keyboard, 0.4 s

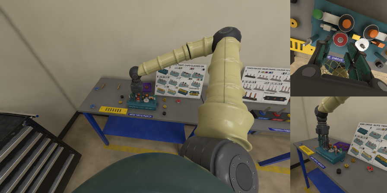R -60 601 584, 0 100 0, 99 0 -11, 43. Base. Head -35 45. Camera 702, 0 71 71, 100 0 0

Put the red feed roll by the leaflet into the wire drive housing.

> d51 r42 w4
